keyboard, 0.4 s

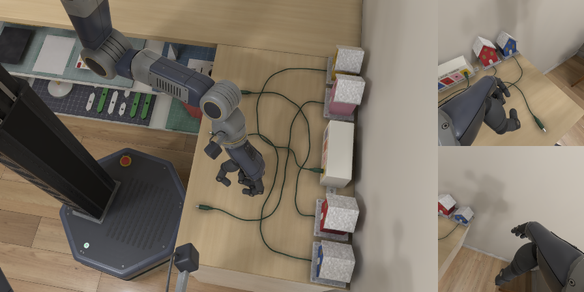R 3 639 -51, 0 100 0, 94 0 -33, 96, tips 15 -12 123, 21 106 124, 4 106 125, -13 107 122, -28 104 102. L 14 901 265, -34 88 -34, -90 -19 39, 17, tips 17 -24 106, 17 -69 108, 6 -43 74, -10 -40 66, -22 -39 60. Base. Camera 971, -2 92 39, 100 3 0

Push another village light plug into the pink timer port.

L> a52 f21 s18 k3 e37 l4
